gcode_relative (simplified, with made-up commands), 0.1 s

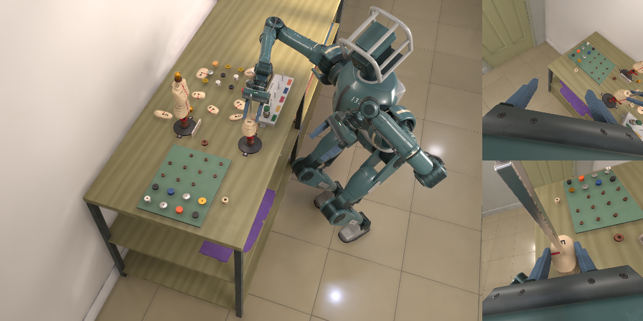R 481 -152 173, 52 52 -68, 70 -71 0, 44. L 433 258 397, 72 -13 -68, -17 -98 0, 91. Base. Camera 1109 1055 1585, -27 -56 -78, -90 44 0

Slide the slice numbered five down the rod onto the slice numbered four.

T1 G91 G1 X0.0 Y0.1 Z0.4 A0.0 B0.0 C0.0 S56.9
